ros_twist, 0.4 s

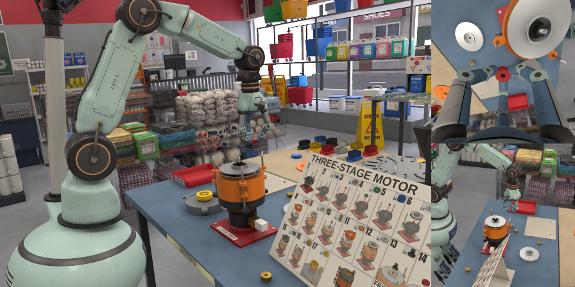R 463 -44 1073, -1 0 -100, -67 74 1, 21, tips 0 -19 146, 16 8 146, -16 10 146. Base. Camera -186 -898 1327, 50 83 -24, 85 -53 -8

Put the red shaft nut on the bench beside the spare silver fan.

twist: {linear: {x: 0.171, y: 0.081, z: -0.125}, angular: {x: 0.00, y: 0.00, z: -0.60}}
gripper: {position: 0.006}
thumb: {thumb_x: 0.000, thumb_y: 0.000, thumb_z: 0.000}
index: {index_x: 0.000, index_y: 0.000, index_z: 0.000}
middle: {middle_x: 0.000, middle_y: 0.000, middle_z: 0.000}
cmd_vel: {linear: {x: 0.000, y: 0.000}, angular: {z: 0.000}}
